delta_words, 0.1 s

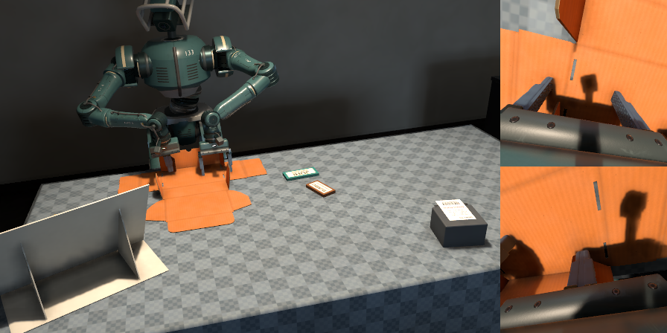R -370 820 1711, 8 99 11, -98 10 -16, 0. L -185 836 1699, 4 98 -20, -98 0 -18, 99. Base. Camera 853, -3 44 90, 100 6 0

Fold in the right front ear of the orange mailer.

R right 15 down 8 away 21 tipaway 1 tipleft 3 open 1 L down 12 away 1 tipaway 1 tipright 1 open 1
